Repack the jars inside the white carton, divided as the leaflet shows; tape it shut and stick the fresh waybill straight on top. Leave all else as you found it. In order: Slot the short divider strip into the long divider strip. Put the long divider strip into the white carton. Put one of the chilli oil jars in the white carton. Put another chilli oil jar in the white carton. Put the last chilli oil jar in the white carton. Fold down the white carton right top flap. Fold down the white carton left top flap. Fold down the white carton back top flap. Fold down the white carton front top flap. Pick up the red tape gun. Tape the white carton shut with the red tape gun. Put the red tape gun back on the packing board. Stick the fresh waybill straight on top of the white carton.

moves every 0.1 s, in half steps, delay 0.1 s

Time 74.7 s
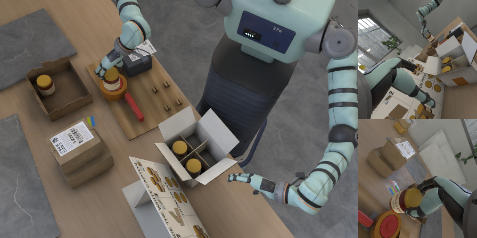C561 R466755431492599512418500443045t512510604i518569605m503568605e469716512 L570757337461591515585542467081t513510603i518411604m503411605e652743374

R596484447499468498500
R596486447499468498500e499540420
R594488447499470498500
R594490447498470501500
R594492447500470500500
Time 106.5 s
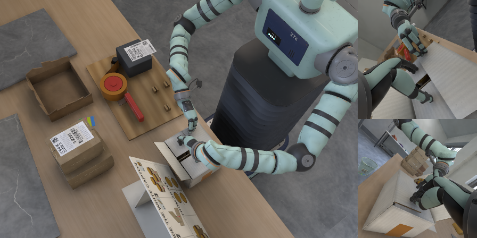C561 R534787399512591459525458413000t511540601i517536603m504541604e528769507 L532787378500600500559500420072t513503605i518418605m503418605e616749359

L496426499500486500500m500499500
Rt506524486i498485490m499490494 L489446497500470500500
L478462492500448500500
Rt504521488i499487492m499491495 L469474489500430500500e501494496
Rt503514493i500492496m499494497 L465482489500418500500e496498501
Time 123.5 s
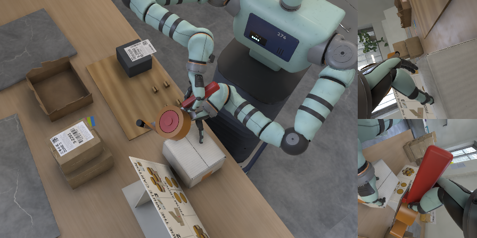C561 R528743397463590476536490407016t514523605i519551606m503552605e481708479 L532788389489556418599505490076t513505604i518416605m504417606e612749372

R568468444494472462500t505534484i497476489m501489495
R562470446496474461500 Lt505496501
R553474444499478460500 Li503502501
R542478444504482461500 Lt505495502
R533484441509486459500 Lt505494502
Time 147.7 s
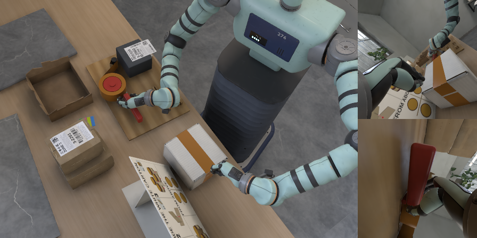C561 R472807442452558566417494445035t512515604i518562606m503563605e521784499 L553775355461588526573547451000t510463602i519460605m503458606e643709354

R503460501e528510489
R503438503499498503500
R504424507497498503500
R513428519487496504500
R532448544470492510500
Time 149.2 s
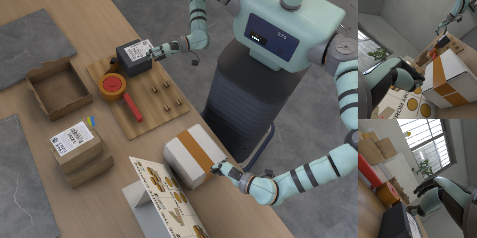C561 R498784477425564487442426466035t512515604i518562606m503563605e544761565 L553775355461588526573547451000t510463602i519460605m503458606e642710353

R527518580472482510500e516418547
R516524579482482508500e505430534
R506528580488482508500e499442523
R499532580492484509500e496458514
R493532568496488508500e496476508
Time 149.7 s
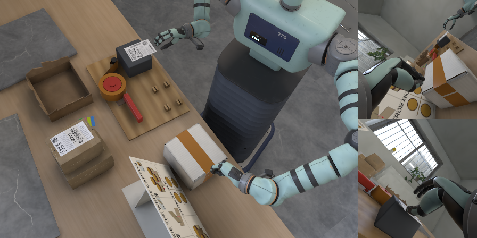C561 R504788497424551460455414476035t512515604i518562606m503563605e547739578 L553775355461588526573547451000t510463602i519460605m503458606e642710353

R485530537497492503500
R483524512499496503500
hold
hold
R503498501
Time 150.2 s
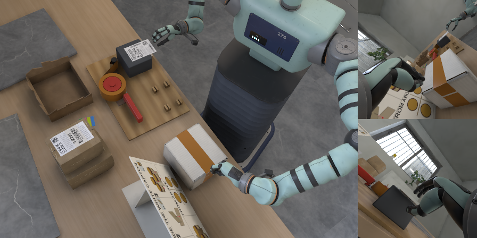C561 R501795506425547453461411475035t512515604i518562606m503563605e546738578 L553775355461588526573547451000t510463602i519460605m503458606e642710353

hold
R495498497
R480498485
R470500479
R467500477
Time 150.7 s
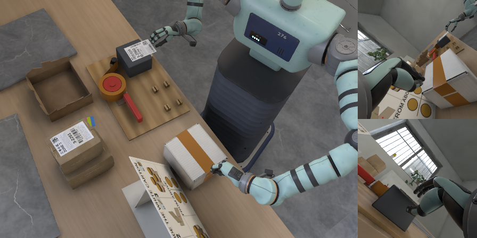C561 R498795504425547453461412475035t512515604i518562606m503563605e544739577 L553775355461588526573547451000t510463602i519460605m503458606e642710353

R473498482
R487496492
hold
hold
R503498501
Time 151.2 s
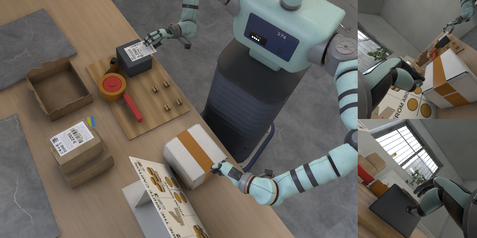C561 R493795500425547453460412475035t512515604i518562606m503563605e541741576 L553775355461588526573547451000t510463602i519460605m503458606e642710353

hold
hold
R500498500
hold
R501498502
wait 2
Rt500502500i500497500m501498500
Rt500505500i500494500m501495500
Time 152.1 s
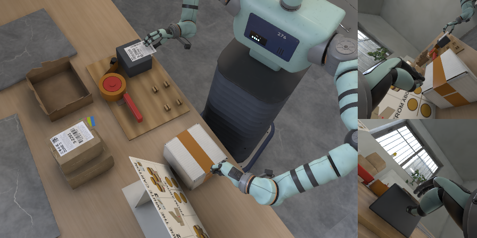C561 R493796500425547453460412475035t512515604i518562606m503563605e541741575 L553775355461588526573547451000t510463602i519460605m503458606e642710353

Ri500494500
Rt500505500i500494500m500495500 Li500501500
Rt500504500i500494500m500495500 Lm500500499
Rt500504500i500494500m500495500
Rt500504500i500493500m500495500
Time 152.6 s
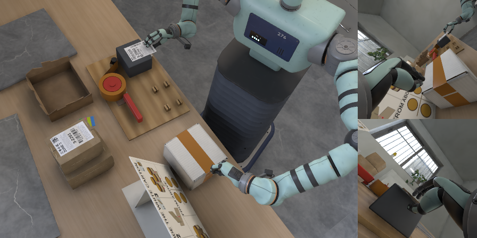C561 R493796500425547453460412475021t512522604i518554606m504556605e541741575 L553775355461588526573547451000t511463602i519460605m503458605e642710353

Rt500504500i500493500m500495500 Lm500501500
Rt500504500i500493499m500495500 Li499501500m500501500
Rt500505500i499496499m500495500
Rt500505500i499499499m500495500
Rt500505500m500495500
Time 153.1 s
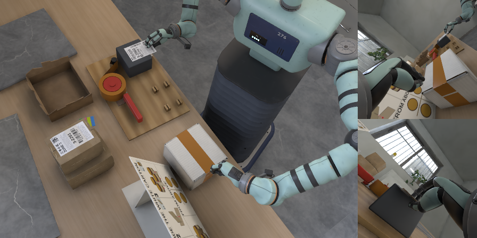C561 R493796500425547453461412475008t513527605i518548606m504549605e541741575 L553775355461588526573547451000t510463602i519460605m503458605e642710353

Rt500505500m500500499
Rt500505500m500500499
Rt500505500
R508482504i500498500
R516462509t501506497i500494498m500497499
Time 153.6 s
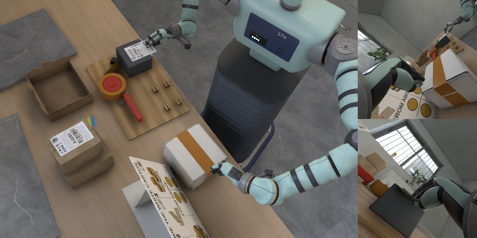C561 R493795501425547453460412475002t513534605i517548606m504549605e541741575 L553775355461588526573547451000t510463602i519460605m503458605e642710353

R519442513t501508497i500493498m500495499
R521426512t501508497i500493498e498434520
R523424492e495446510 Lt500501500
R520432466t501506498i499494498m500498499e488474502
R513448443498498501500t501508497i499493497m500497499e484504495
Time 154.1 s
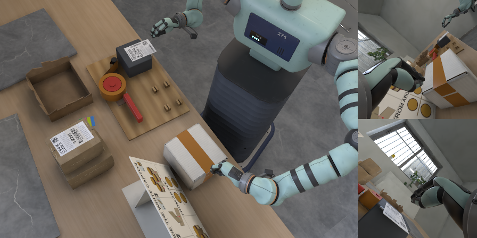C561 R498779500425548454460412475000t513539603i518544605m504544605e541728579 L553775355461588526573547451000t510464602i519460605m503458605e642710354

R502462430497494503500t501509497i499492497e475528489
R489478417497488503500t502510496m500497499e459550473
R479486406495484504500t502511495i499491496m500497498e447558467
R475492405496480506500m500496498e441558456 Lm501501499
R471498408496480506500t501502499i500496499m500499500e440554453
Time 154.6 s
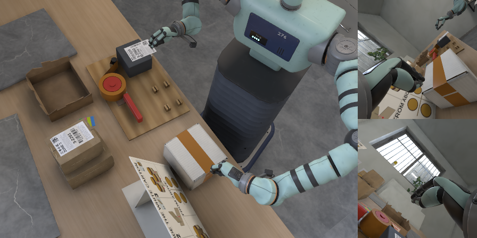C561 R496771478429544446464410474000t512539603i517544605m503543604e533736575 L553775355461588526573547451000t510464602i519460605m503458605e642709354

R472498410495480504500t501499500i501499500m500500501e443550449
R475498411497482503500t501499500e444544445 Li501499500
R478496415497482503500
R485496418497484503500m500500499
R495496422497488503500
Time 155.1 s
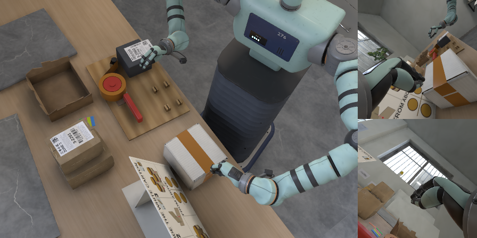C561 R489771453437539433473408472000t512537603i519544605m503544605e518750560 L553775355461588526573547451000t510464602i519461604m504458605e642709354

R501496422497490503500i499498499
R510496423499492503500
R519496424499494503500e482544434
R528494427e490546432
R537494428498498501500e502550430
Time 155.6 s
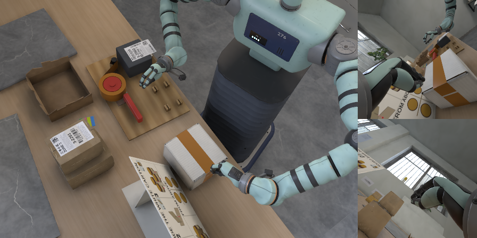C561 R492771430440535428477406473000t512537603i518544605m503544604e512766541 L553775355461588526573547451000t510464602i519461604m504458605e643709354

R548494429498500501500e511554427
R556494433500502500500e521554423
R564494434500506500500t501502500i500497499e534554419
R571492436500508500500e545552415
R578490438500510500500e554548415
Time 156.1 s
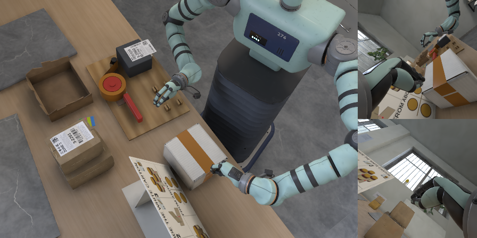C561 R505770412437534430477406475000t512537604i518544605m503544604e517778524 L553775355461588526573547451000t510464602i519461604m504458605e643709354

R582490441500510500500e562542414
R580492444500510500500e566532415
R581492446500512500500e569524416
R581490446500512500500
R580492444500510500500
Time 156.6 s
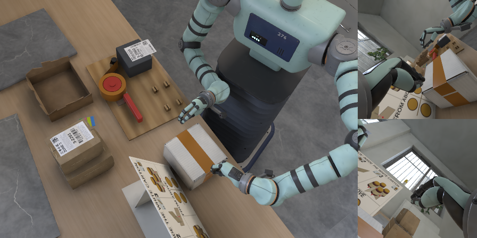C561 R527768396429534438474406478000t512537604i518544605m503544604e535789500 L553775355461588526573547451000t510464602i519461604m504458605e643709354

R578492444500510500500
R577490447500512500500e556486416
R552492466e526486441 Lt499501500
R520496489e507494477
hold
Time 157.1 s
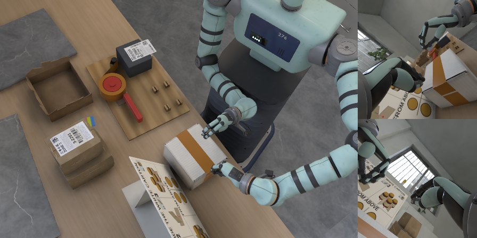C561 R545767383424534445473406480000t512537604i518544605m503544604e552788479 L553776355461588526573547451000t510464602i519461604m504458605e643709354

hold
hold
R499498503500500500500
Ri500498499
R497498503
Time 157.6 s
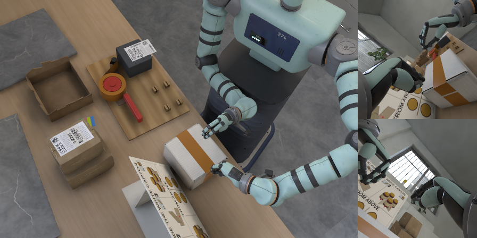C561 R544767383424534444473406480000t512537604i518544605m503544604e551788479 L553775355461588526573547451000t510464602i519461604m504458605e643709354

R495496504
Ri499497499
hold
hold
R463500529500494500500i499498499
R426504556500490500500t501495500i500504500m500505501
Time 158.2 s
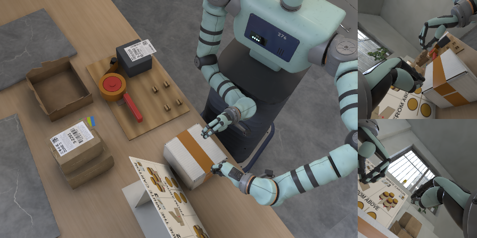C561 R544767383424534444473406480000t512537604i518544605m503544604e551788479 L553775355461588526573547451000t510464602i519461604m504458605e643709354

R411504568500488500500t500486501i500512501m500509501e412502582
R410502566498486501500t501483501i500513501m500515501e410490583
R412502563498486501500i500512500e417480585 Li500499500
R414504565500488500500t500492500e422470587
R414504565500488500500e426460588
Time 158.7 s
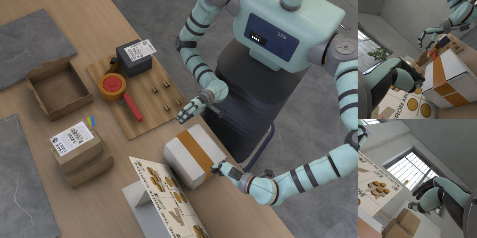C561 R521769400432534435475406476022t513523605i518557606m503557605e529787502 L553775355461588526573547451000t510464602i519461604m504458605e643709354

R416504564498488501500e432452588
R421504566500490500500t500499500e444446584
R427504571500494500500e454442583
R438504573500496500500
R449502574500496500500
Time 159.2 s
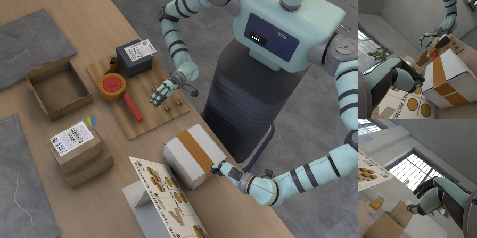C561 R499770417440535428478406474028t512519605i518560605m503560606e511773527 L553775355461588526573547451000t510465602i519462604m504458605e643709354

R460502575501500497500
R469504578e498448564
R480502580502506499500e504448562
R490504583502508499500
R501504586501510497500
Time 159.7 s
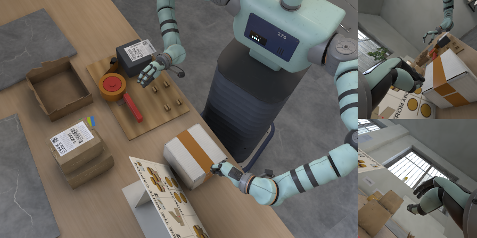C561 R489772441441537429476407472028t512519605i518560605m503560606e510754551 L553775355461588526573547451000t510465602i519462604m504458605e643709354

R510504587503512497500
R522502590503516497500e537464555
R531502593503520497500e544464555
R536504595503520497500e551464552
R539504597504520499500e556464549
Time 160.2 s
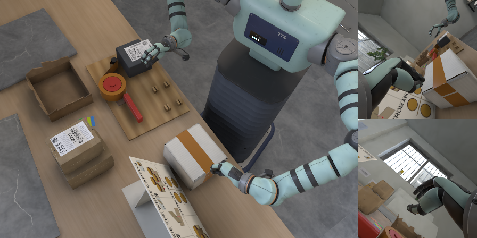C561 R493773466434542438468409472028t512519605i518560605m503560606e521741567 L553775355461588526573547451000t510465602i519462604m504458605e643709354

R539504599504522499500e560462547
R539506597503520497500e562462540
R532516589503518497500e558468533
R523528581502516499500e550482523
R511542572502510499500
